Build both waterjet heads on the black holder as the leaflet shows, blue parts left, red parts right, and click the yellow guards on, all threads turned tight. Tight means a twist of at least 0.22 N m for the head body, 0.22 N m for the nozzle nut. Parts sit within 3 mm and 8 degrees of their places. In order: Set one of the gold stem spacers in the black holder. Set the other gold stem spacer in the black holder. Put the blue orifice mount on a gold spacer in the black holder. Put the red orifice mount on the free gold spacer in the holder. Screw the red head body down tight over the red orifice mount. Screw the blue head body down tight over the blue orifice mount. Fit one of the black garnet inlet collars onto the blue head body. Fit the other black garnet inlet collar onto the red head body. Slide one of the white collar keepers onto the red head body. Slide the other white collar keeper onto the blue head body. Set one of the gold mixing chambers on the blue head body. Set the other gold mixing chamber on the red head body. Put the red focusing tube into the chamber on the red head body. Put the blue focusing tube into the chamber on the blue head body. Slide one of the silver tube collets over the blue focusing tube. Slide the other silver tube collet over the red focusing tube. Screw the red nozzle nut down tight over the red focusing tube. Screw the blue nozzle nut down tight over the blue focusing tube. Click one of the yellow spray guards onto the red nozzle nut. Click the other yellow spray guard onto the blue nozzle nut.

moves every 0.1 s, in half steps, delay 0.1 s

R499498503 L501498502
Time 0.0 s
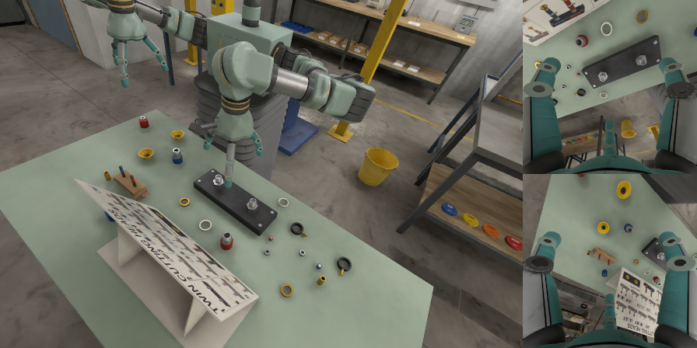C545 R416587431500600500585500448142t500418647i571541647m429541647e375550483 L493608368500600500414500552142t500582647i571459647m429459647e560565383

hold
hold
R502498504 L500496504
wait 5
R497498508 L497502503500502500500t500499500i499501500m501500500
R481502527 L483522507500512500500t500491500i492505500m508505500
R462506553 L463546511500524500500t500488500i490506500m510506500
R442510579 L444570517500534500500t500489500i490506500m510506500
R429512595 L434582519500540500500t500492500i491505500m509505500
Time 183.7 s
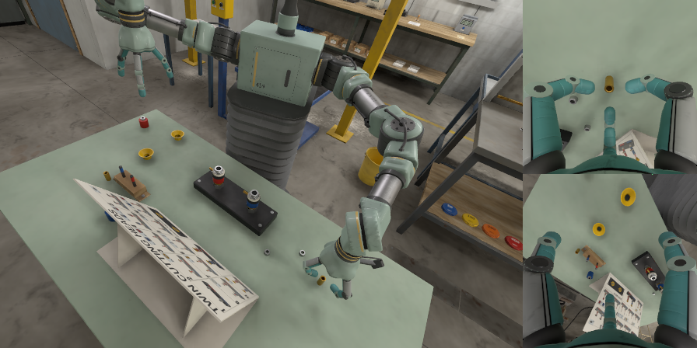C545 R420594434500600500596500470142t500418647i571541647m429541647e386562489 L563660316500600500541500409047t500532633i527484632m473484632e597582375

hold
hold
L502512502t500496500i497502501m503502501
L503526504t500490500i496502501m504502501
L503534504t500491500i496502500m504502500
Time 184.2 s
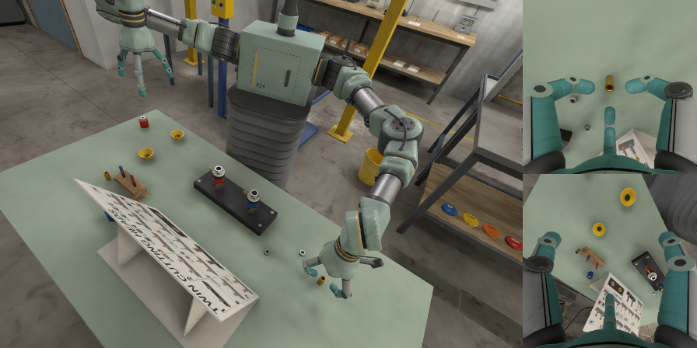C545 R420594434500600500596500470142t500418647i571541647m429541647e386562489 L562660316500600500541500409047t500532633i527484632m473485632e597582375

L501528504i495503500m505503500
Lt500501499i499501499m501501499
L501506504t500495496i490506494m510506494
Lt500499500i498502500m502501500
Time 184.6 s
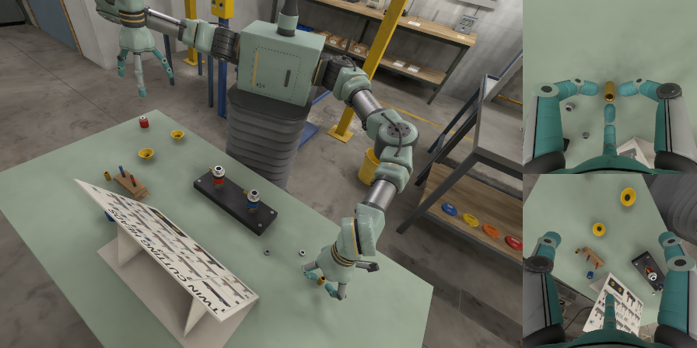C545 R420594433500600500596500470142t500418647i571541647m429541647e386562489 L563666316500600500541500409033t500523633i522487633m478487633e596586375

Lt500493496i489507494m511506494
Lt500502502i502499503m498499503
L502496502t500499501i499500502m501500502
Lt500499503i499500504m500500504
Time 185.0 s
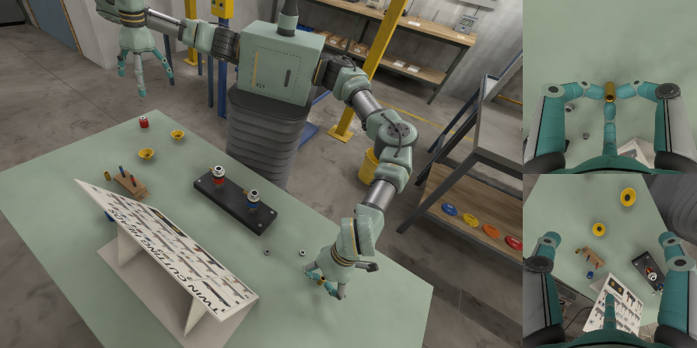C545 R420594434500600500596500470142t500418647i571541647m429541647e386562489 L563666316500600500541500409019t500519630i514492629m486492629e596586375

Lt500496501m503502501
Lt500496500i496502500m504502500
Lt500495500i495503500m504503500
Lt500496500m504502500
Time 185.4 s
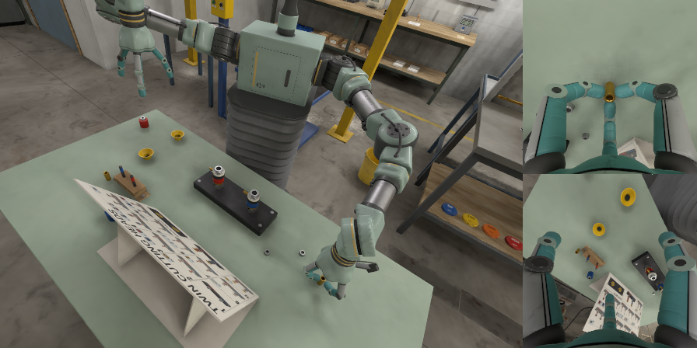C545 R420594434500600500596500470142t500418647i571541647m429541647e386562489 L563666316500600500541500409017t500517632i514492633m486492632e596586375

Lt500496500i499500500m500501500
Lt500499498i497502497m503502497
Lt500497497i493504494m507504495
Lt500495496i490506493m510505493
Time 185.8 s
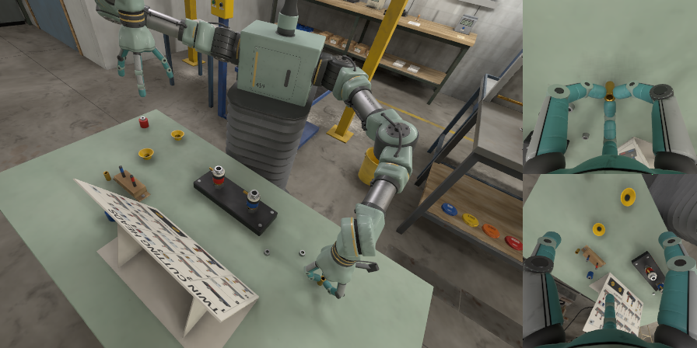C545 R420594434500600500596500470142t500418647i571541647m429541647e386562489 L563666316500600500541500409013t500514633i512492633m487493633e596586375

L501494504i491505494
L501478504m508504495
L503458504
L502444502
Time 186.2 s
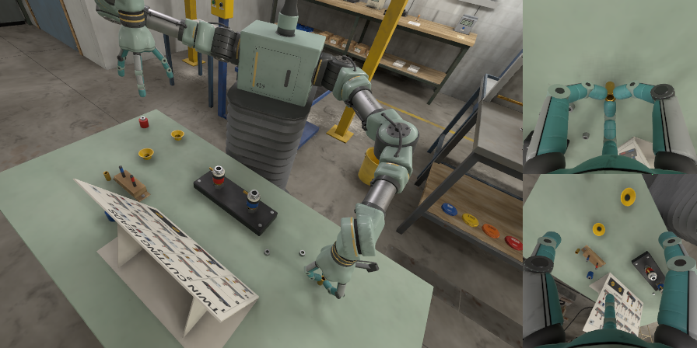C545 R420594433500600500596500470142t500418647i571541647m429541647e386562489 L562665316500600500541500409011t500514632i511493632m489494632e596585375

L502444502
L503462504
hold
hold
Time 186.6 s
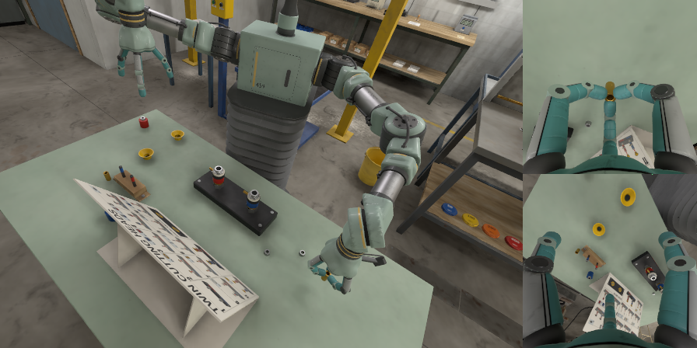C545 R420594434500600500596500470142t500418647i571541647m429541647e386562489 L563656316500600500541500409011t500514632i511493632m489494632e598580375

L500498502
hold
L497496507
L482486525
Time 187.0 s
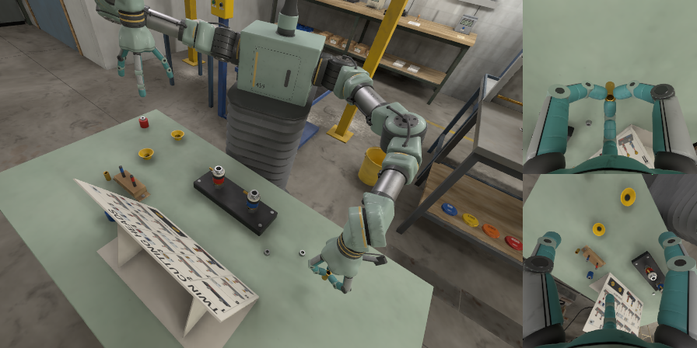C545 R420594433500600500596500470142t500418647i571541647m429541647e386562489 L563656316500600500541500409011t500514632i511493632m489494632e598580375

L462476544
L441464566
L429460580
L424456586
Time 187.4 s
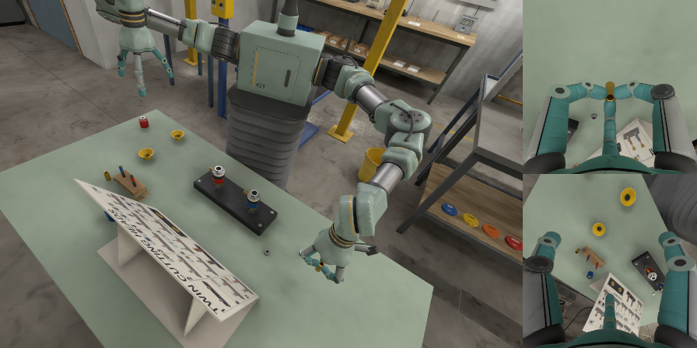C545 R420594433500600500596500470142t500418647i571541647m429541647e386562489 L557653322500600500540500409011t500514632i511493632m489494632e600576376

L422456589
L422454587t500495496i493505494
L422456587
L422456587
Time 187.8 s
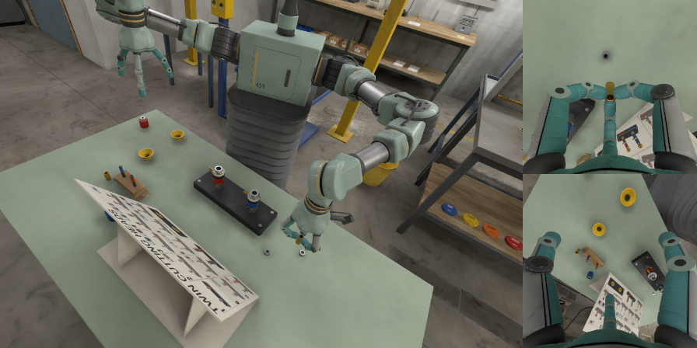C545 R420594434500600500596500470142t500418647i571541647m429541647e386562489 L542645338500600500541500409011t500514632i511493632m489494632e600570377

L422456587
L422456587
L422458587
L422458587
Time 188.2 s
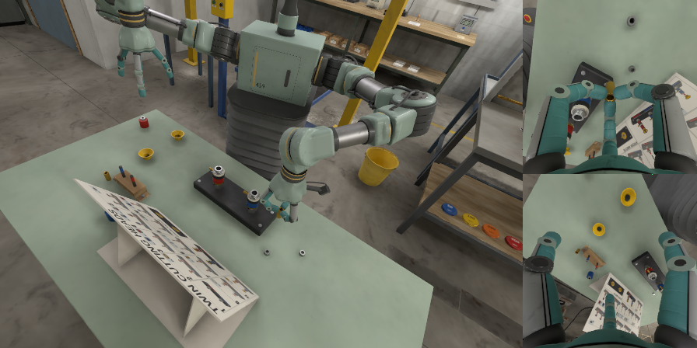C545 R420594434500600500596500470142t500418647i571541647m429541647e386562489 L528638353500600500541500409011t500514631i512494632m489494632e594565376

L426464584
L441490568
L461518548
L482524525
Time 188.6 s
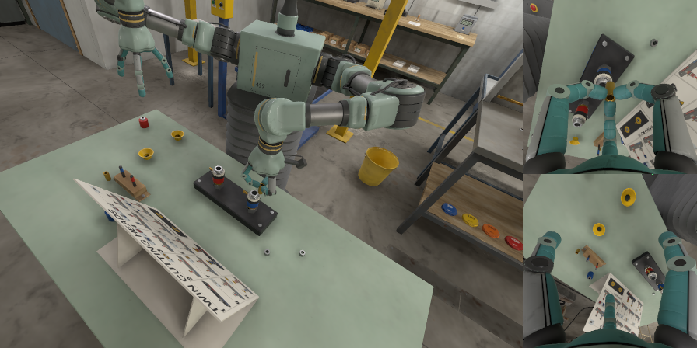C545 R420594434500600500596500470142t500418647i571541647m429541647e386562489 L515632366500600500541499409011t500514631i512494632m489494632e583561376

L496514511
hold
hold
hold
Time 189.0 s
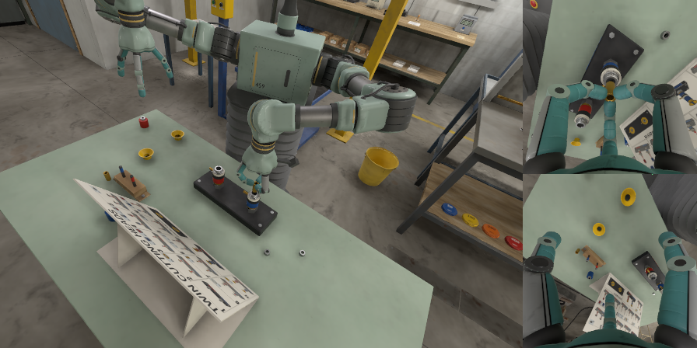C545 R420594433500600500596500470142t500418647i571541647m429541647e386562489 L512636371500600500541500409011t500514631i512494632m489494632e581564375

L502502500
L504508499
L504510499
L504508499
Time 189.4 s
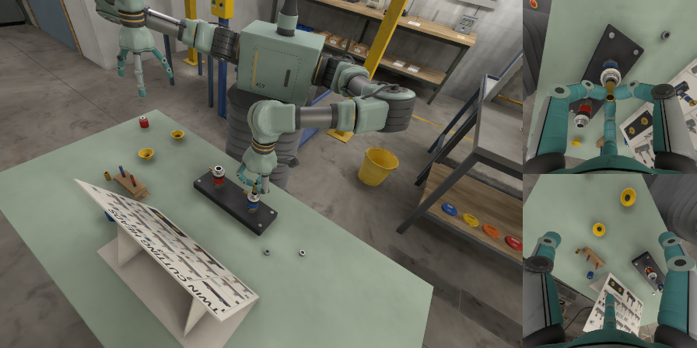C545 R420594434500600500596500470142t500418647i571541647m429541647e386562489 L511636371500600500541500409011t500514631i512494632m489494632e581564375

L502508502
L502508502
L502506502
hold
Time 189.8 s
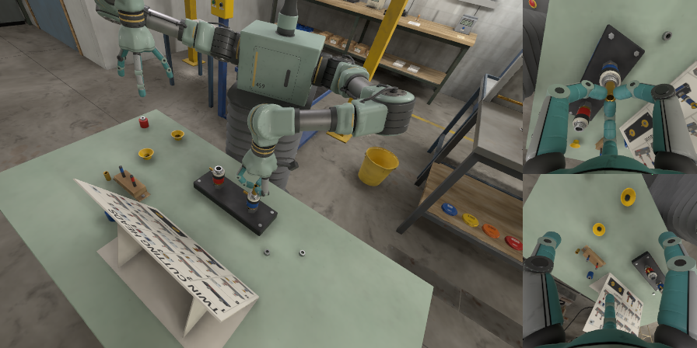C545 R420594434500600500596500470142t500418647i571541647m429541647e386562489 L512638370500600500541500409011t500514631i512494632m489494632e581565375

hold
hold
hold
hold
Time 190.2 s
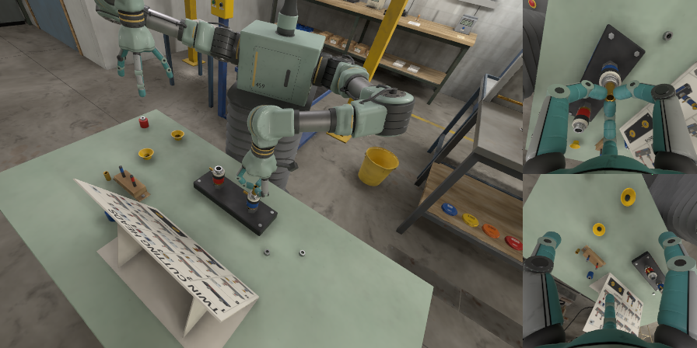C545 R420594434500600500596500470142t500418647i571541647m429541647e386562489 L512639370500600500541500409011t500514631i512494632m489494632e581566375

hold
hold
L504496501
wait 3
L502510502t500497498i495504497m504503497
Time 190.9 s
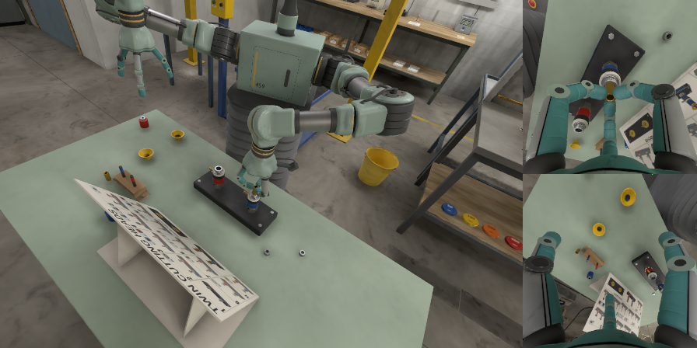C545 R420594434500600500596500470142t500418647i571541647m429541647e386562489 L512639370500600500541500409011t500514631i512494632m489494632e581566375

L502522502
L504526501
L504520501
L504512501
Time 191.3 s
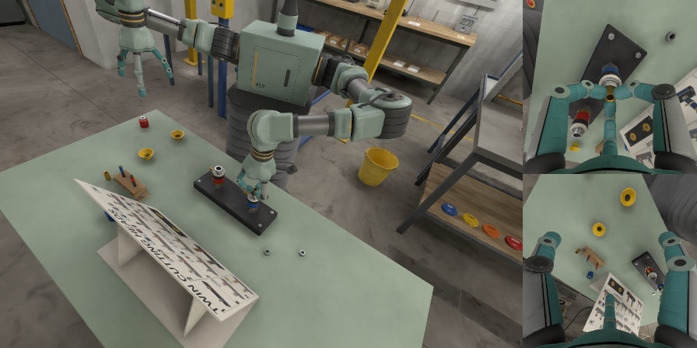C545 R420594434500600500596500470142t500418647i571541647m429541647e386562489 L512642370500600500541500409011t500515631i512494632m489494632e581568374

hold
Lt500495498i494504496m506504496
Lt500495497i493505495m507504495
Lm508504495
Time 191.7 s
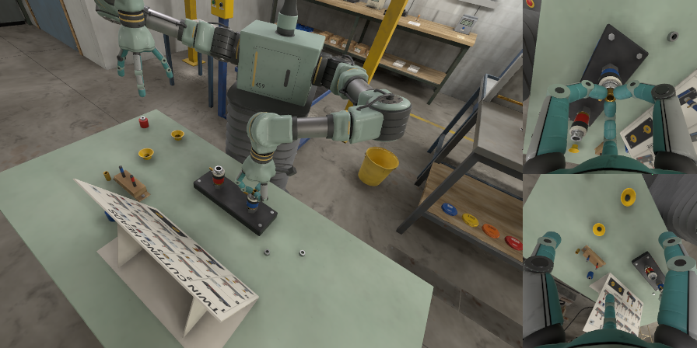C545 R420594434500600500596500470142t500418647i571541647m429541647e386562489 L512644370500600500541500409011t500514631i512494632m488494632e581569374

Lt500495497
hold
hold
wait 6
R490520487500494500500t500504500i497498500m503498500 Lt500496498i494504496m506504496
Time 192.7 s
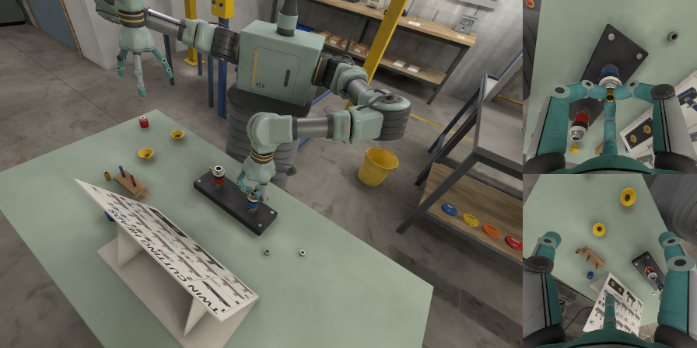C545 R420594434500600500596500470142t500418647i571541647m429541647e386562489 L512644370500600500541500409011t500514631i512494632m489493632e581569374

R475544469500488500500t500512500i490494500m510494500 Lt500499499i498501499m502501499
R461570453500482500500i490494500m510494500 Lt500501500i501500500m499500500
R453584444498478498500t500510499i491495499m509495499 L502494500t500502500i502499500m498499500
R451590441498476498500t500507500i491495500m509495500 L504472501t500503500i503499500m497498500
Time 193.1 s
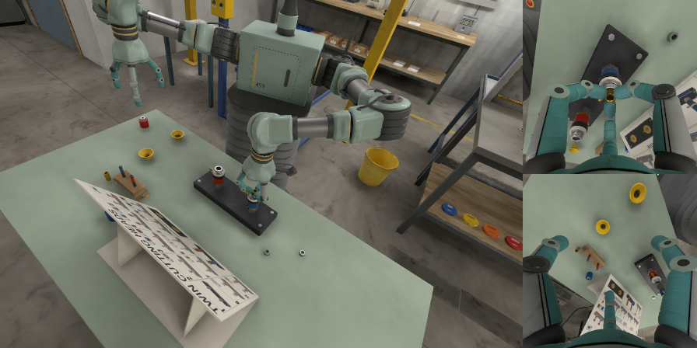C545 R415603428500600500598500478125t500429647i561535647m439535647e385565488 L512644370500600500541500409013t500515632i512493632m487493632e581569374

R448592439498474500500t500506500i490495500m510495500 L509444503t500504500i504498500m497498500
R449590441498474500500t500505500i490494500m510494500 L529420508t500506500i506496500m494497500
R449590441498476500500t500506500i490494500m510494500 L556410512m495497500
R451590441498476500500t500507500i490494500m510494500 L587416515t500503500
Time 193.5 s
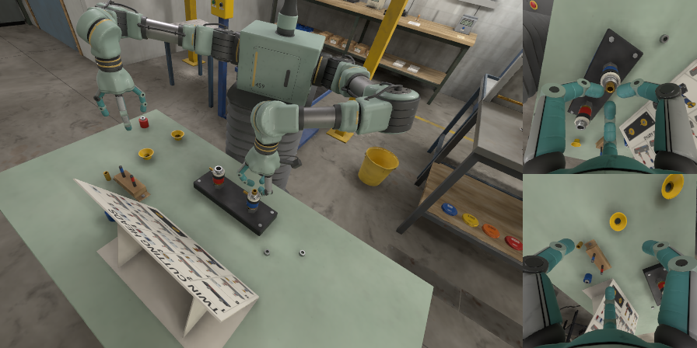C545 R405621416502600500600498494103t500437647i550529647m450529647e384571484 L515634371500600500541500409024t500520632i517491632m483490632e583564375

R450590439498476500500t500508500i490494500m510494500 L606428518t500501501
R450590439498474500500t500508500i490494496m510494496 L614438519
R450590439496474501500t500509500i490494492m510494492 L614440521
R451594441496476501500t500509500i489494488m511494488 L614440521
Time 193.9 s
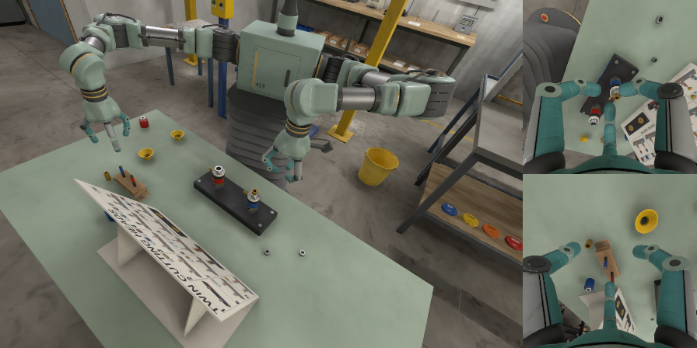C545 R395638405502600500600498510078t500447647i538522645m462522645e385578477 L533621374499600500541500409029t500522633i519489632m480489632e601556380

R456594448496478501500t500509498i490494489m510494489 L614440521
R470588462498484500500t500512492i490494493m510494493 L614440519
R485574478498488500500t500512489i491495497m509495497 L614440519
R495546491t500512488i495497499m505497499 L614440521
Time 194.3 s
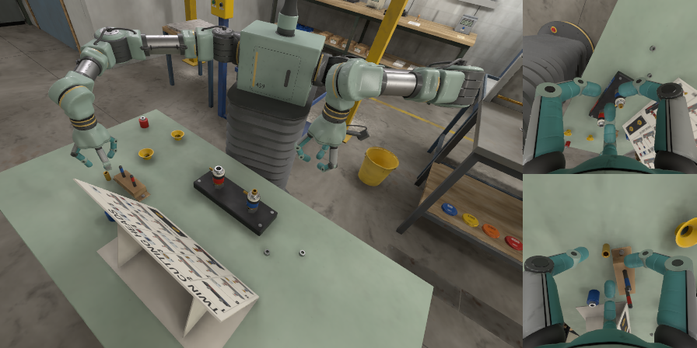C545 R388655396503600499597498522049t500460642i525514633m475514633e388585468 L553610377499600500541500409029t500522633i519489632m480489632e621552390

R500520498t500511493i496498500m504498500 L614440521
Rt500508496 L614440521
Rt500506499 L612442519
Rt500505500 L600448517
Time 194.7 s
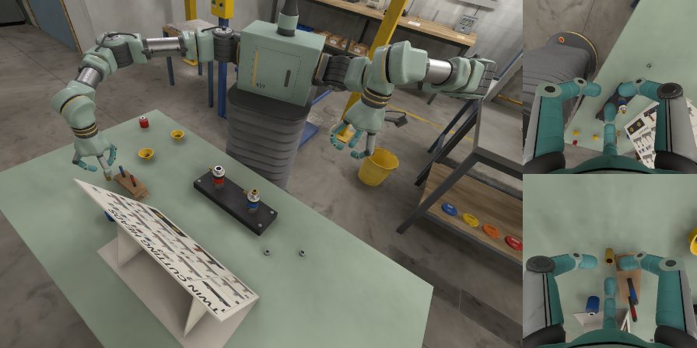C545 R387660395503600499597498524034t500473633i520512633m480512633e388588466 L574600380499600500541500409029t500522633i519489632m480489632e638551403

Rt500496502i496497498m504497498 L581458514
Rt500503500i499500500m501500500 L548474509
hold
L504496501
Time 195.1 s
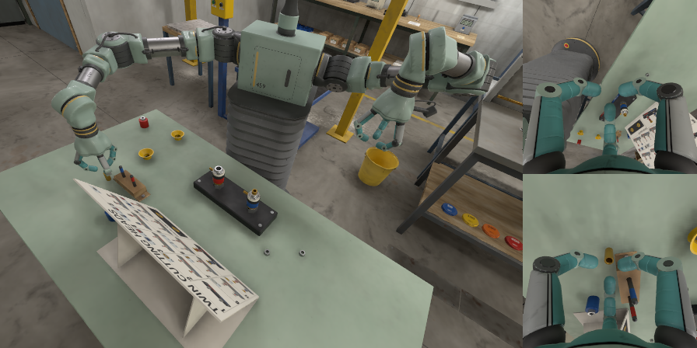C545 R387659395502600499597498524029t500475633i518510632m482510632e388588466 L587593382499600500541500409029t500522633i519489632m480489632e648553414

Ri501500500m499500500
Ri501500500m499500500
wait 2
R501496504 L500498502500502500500
hold
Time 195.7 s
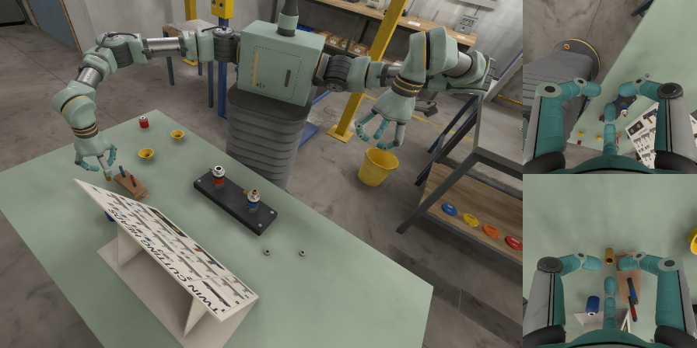C545 R387660395502600499597498524029t500478633i519511633m481511633e388588466 L587593382500600500541500409029t500522633i519489632m480489632e648553414

hold
hold
R498512502
R498526502
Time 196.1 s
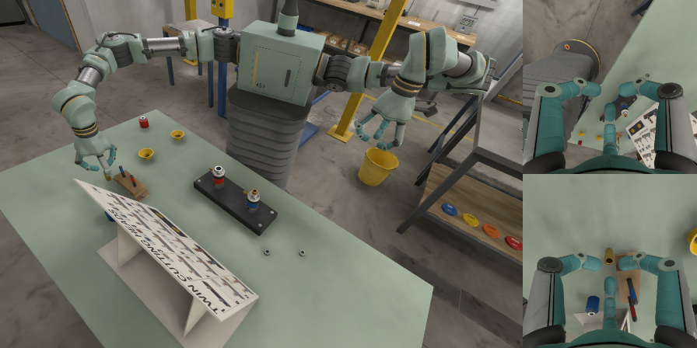C545 R387659396503600499597498524029t500478633i519511633m481511633e388588466 L587593382500600500540500408029t500522633i519489632m480489632e648553414

R498534502
R498528500
R500518502
hold
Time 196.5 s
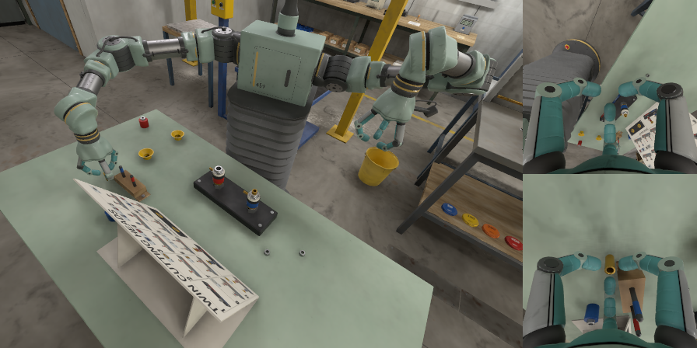C545 R387665396503600499597498524029t500478633i519511633m481511633e389591466 L587593382500600500540500408029t500522633i519489632m480489632e648553414

L501496504
hold
R500496502
Rt500504500i496498500m504498500
Rt500505500
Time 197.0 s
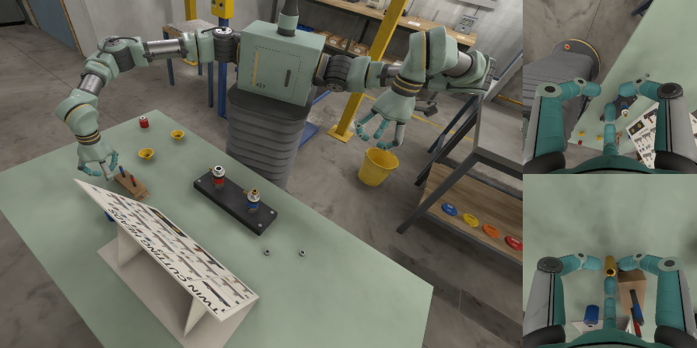C545 R387666396503600499597498524029t500478633i519511633m481511633e389592466 L587593382500600500540500408029t500522633i519489632m480489632e648553414

Ri496497500m504497500
Rt500504500i496497500m504497500
Rt500504500i496497500m504497500
Ri495498500m505498500
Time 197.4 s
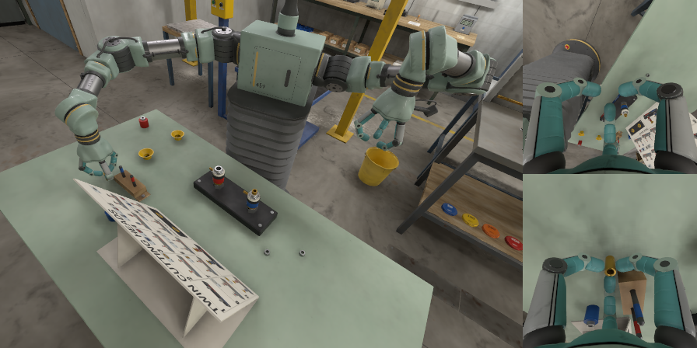C545 R387666396503600499597498524019t500483633i515508633m485508633e389591466 L587593382500600500540500408029t500522633i519489632m480489632e648553414

Rt500504500i495498500m505498500
Rt500499500i499500500m501500500
Rt500502498i496498497m504498497
Rt500504496i493496494m507496494
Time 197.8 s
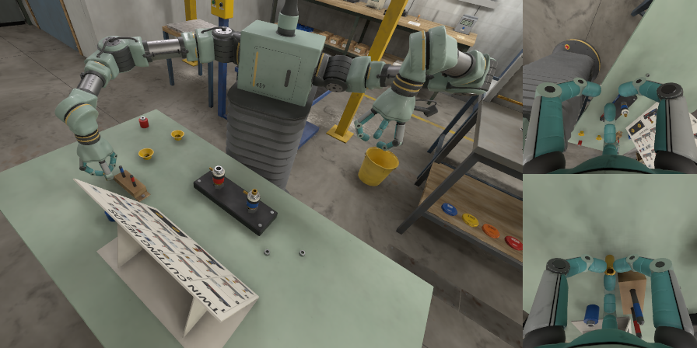C545 R387666395503600499597498524013t500485633i513507634m487507634e389591465 L587593382500600500540500408029t500522633i519489632m480489632e648553414

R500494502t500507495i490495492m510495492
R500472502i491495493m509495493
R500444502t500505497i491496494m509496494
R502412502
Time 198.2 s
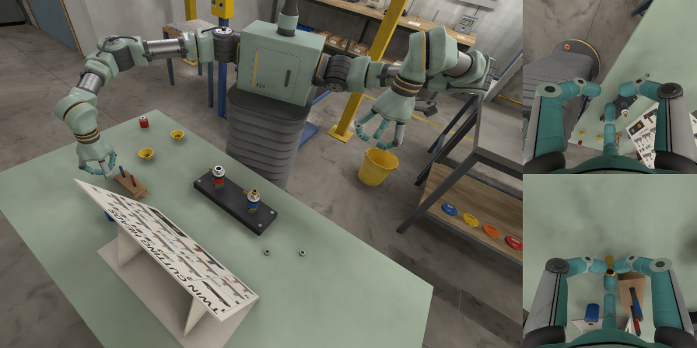C545 R387664396503600499597498524011t500487631i512506632m488506632e389591466 L587593382500600500540500408029t500522633i519489632m480489632e648553414

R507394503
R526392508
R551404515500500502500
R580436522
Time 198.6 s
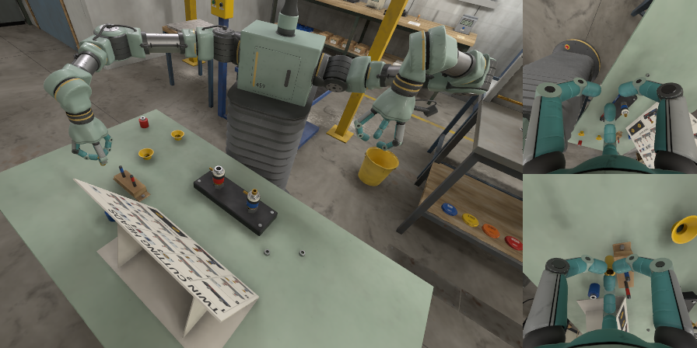C545 R389646396502600498597498524010t500487631i512506632m488506632e388583467 L587593382500600500540500408029t500522633i519489632m480489632e648553414

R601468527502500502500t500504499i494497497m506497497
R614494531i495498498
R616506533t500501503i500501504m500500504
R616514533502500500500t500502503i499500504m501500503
